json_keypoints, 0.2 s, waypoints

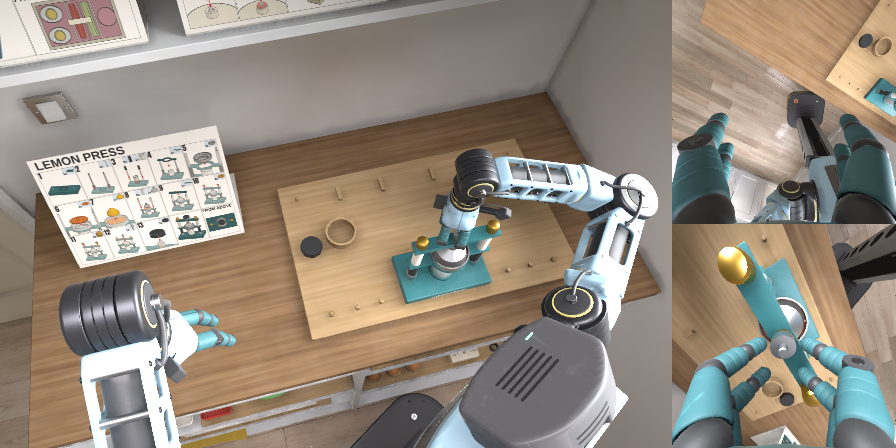R 349 -296 1092, 0 1 -100, -54 84 1, 34, tips 19 -25 131, 19 25 131, -19 23 131, -19 -23 131. L 412 261 1386, 0 0 -100, 0 -100 0, 112, tips 19 66 131, 19 -66 131, -19 -66 131, -19 66 131. Base. Camera 173 210 2047, 33 -32 -89, -69 -72 0
{"right": {"points": [349.1, -296.3, 1212.3, 363.7, -318.5, 1092.2, 334.1, -272.9, 1092.4], "thumb": [18.9, -25.2, 131.0], "index": [18.6, 25.4, 131.3], "middle": [-18.6, 23.0, 130.5], "ring": [-18.6, -23.1, 130.7]}, "left": {"points": [412.2, 260.7, 1505.9, 412.1, 194.9, 1385.9, 412.0, 326.6, 1385.9], "thumb": [18.6, 66.1, 131.1], "index": [18.6, -66.1, 131.0], "middle": [-18.6, -66.1, 131.0], "ring": [-18.6, 66.1, 131.0]}, "base": [0.0, 0.0, 0.000]}

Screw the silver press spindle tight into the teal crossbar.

{"right": {"points": [339.2, -288.2, 1212.8, 364.5, -295.4, 1092.6, 312.5, -280.4, 1092.9], "thumb": [19.0, -24.8, 131.0], "index": [18.6, 26.1, 131.2], "middle": [-18.6, 24.7, 131.3], "ring": [-18.6, -24.7, 130.9]}, "left": {"points": [412.0, 260.7, 1506.0, 412.0, 194.8, 1386.0, 411.9, 326.5, 1386.0]}}
